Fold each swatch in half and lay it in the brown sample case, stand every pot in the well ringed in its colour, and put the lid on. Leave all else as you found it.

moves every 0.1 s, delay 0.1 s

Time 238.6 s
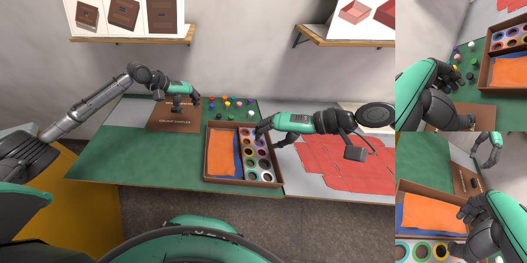C551 R556594312485598508415483549040t515520625i521574625m504575626r488575622l472577609e627537229 L487591354514599507413516453051t515486624i521420625m504420625r488419622l473417609e398566284 E508546

L472506510500488501500t500502500i500498500m500498500r500498500
L470507511500488501500t501506500i500494500m500494500r500494500l500494500
L469508511499487501500t501502500i500498500m500498500r500498500l500497500
L468509512499487501500t500506500i500494500m501494500r500494500l500495500
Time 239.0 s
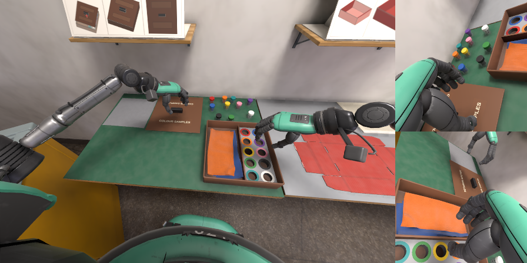C551 R556594312485598508415483549040t515520625i521574625m504575626r488575622l472577609e627537229 L477593358512599509421515441058t515490624i521416625m503416625r487416622l472414609e394565281 E508546

L467509513499486501500t500502500i500499500m501498500r500499500l500499500
L467510513499486501500t500506500i500494500m500494500r500494500l500495499
L466511513499485501500t500502500i500498500m500498500r500498500l500498500
L466512513499485501500t500506500i500494500m500494500r500494500l500495498
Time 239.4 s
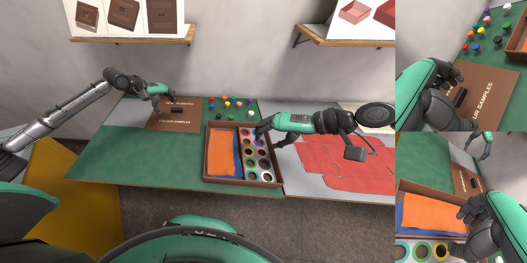C551 R556594312485598508415483549040t515520625i521574625m504575626r488575622l472577609e627537229 L464597363510599509434513426068t515495624i521412625m504411625r487411622l472409609e389563276 E508546

L467512514499485501500t500502500i500498500m500498500r500498500l500499499
L466513514499484502500t500506500i500494500m500494500r500494500l500494497
L467514514499484502500t500503500i500498500m500498500r500498500l500496498e496497497
L468514515500484502500t500507500i500494500m500494500r500494500l499493497
